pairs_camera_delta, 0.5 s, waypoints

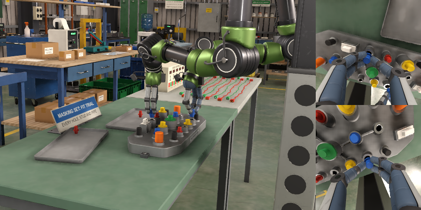R 131 16 1495, 1 96 28, 59 -24 77, 7, tips 0 -12 144, 12 12 146, -12 11 146. L -21 15 1436, -5 99 14, 19 -12 97, 7, tips 0 12 145, 12 -12 146, -12 -13 146. Base. Camera 430, 3 -98 -22

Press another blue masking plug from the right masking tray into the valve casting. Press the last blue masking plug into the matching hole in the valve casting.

R: position x=+0 y=+6 z=-1 rotation rx=+0.1 ry=+0.5 rz=-2.0 grip=-7 thumb thumb_x=+0 thumb_y=+6 thumb_z=-2 index index_x=+0 index_y=-6 index_z=-2 middle middle_x=+0 middle_y=-6 middle_z=-2 | L: position x=+0 y=+5 z=+3 rotation rx=-0.6 ry=+0.0 rz=-0.3 grip=-7 thumb thumb_x=+0 thumb_y=-6 thumb_z=-2 index index_x=+0 index_y=+6 index_z=-2 middle middle_x=+0 middle_y=+6 middle_z=-2 | base forward=+0 left=+0 turn_left=+0.0
